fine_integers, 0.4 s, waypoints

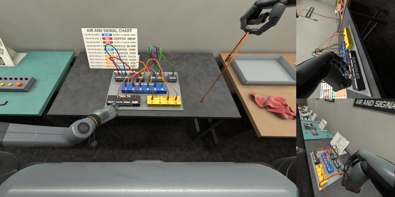R 543 -353 491, -19 28 -94, 82 58 0, 0, tips 17 37 108, 24 51 109, 6 45 63, -14 42 56. L 408 210 137, 62 28 -73, -45 89 -5, 25, tips 17 -26 123, 25 -67 125, 6 -67 125, -14 -68 121. Base. Head 0 57. Camera 120 0 715, 54 0 -84, 0 -100 0
54310,-35333,49136,-13004,-25098,-2293,0,1744,3685,10757,2427,5085,10887,560,4512,6347,-1353,4245,5617,40818,20958,13650,-5825,23264,1609,2492,1722,-2589,12348,2536,-6729,12477,560,-6733,12458,-1442,-6757,12127,0,0,0,-6,9994

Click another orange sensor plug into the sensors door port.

54387,-35426,49170,-12828,-25232,-2236,0,1777,4328,10455,2327,4500,10508,560,4514,6338,-1342,4249,5609,40841,20941,13657,-5826,23263,1608,2487,1703,-2563,12346,2582,-6719,12480,560,-6799,12441,-1459,-6700,12111,-8,0,7,-5,9988
